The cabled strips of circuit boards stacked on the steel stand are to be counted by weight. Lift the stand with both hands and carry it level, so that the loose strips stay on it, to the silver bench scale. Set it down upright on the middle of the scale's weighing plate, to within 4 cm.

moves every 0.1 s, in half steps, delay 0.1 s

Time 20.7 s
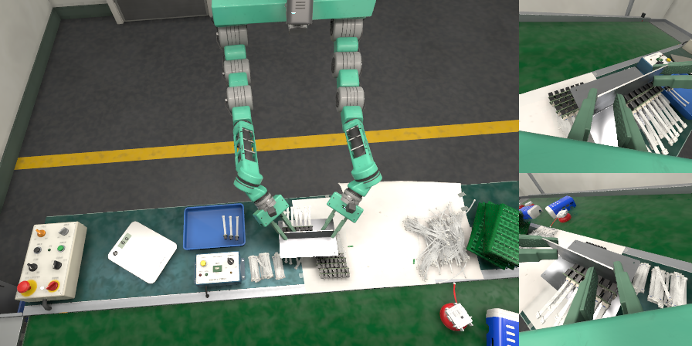C562 R513780333557550436425500434028e467757468 L541780334447550432421500562028e576764470

B499428503
B499427503
B499427503
B499426503
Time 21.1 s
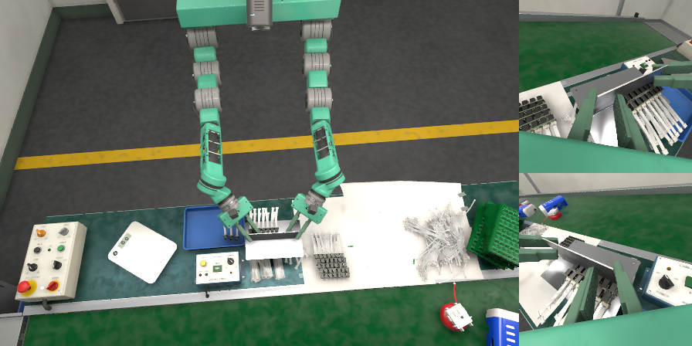C562 R482780332558550436426500433028e435757466 L511780333447550432421500561028e544764470

B499427503
B499427503
B499429503
B499431503
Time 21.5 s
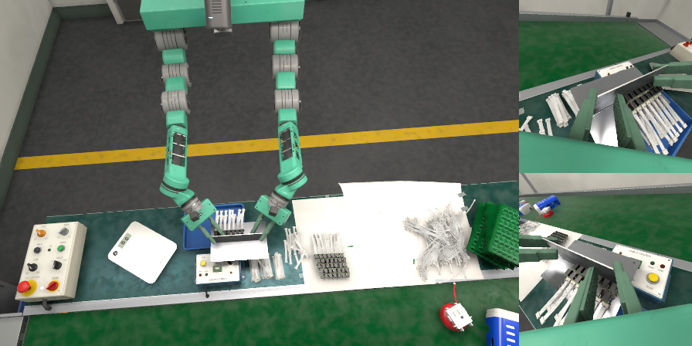C562 R455780331559550437426500432028e411757465 L484780332448550431420500560028e520764469

B498433503
B498434503
B499435503
B499438502
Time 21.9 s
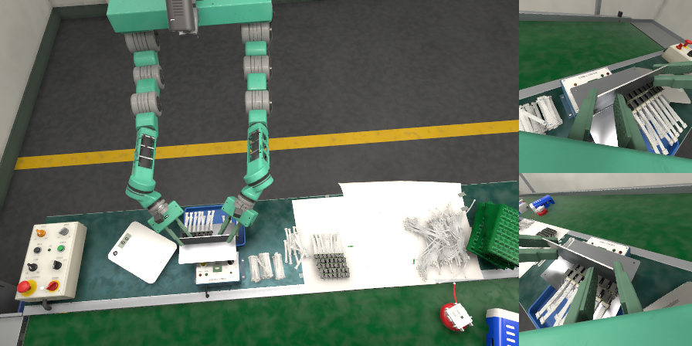C562 R425780330559550437427501432028e375757463 L453780331448550431420500559028e484764468

B499442502
B499446502
B500449502
B500453502
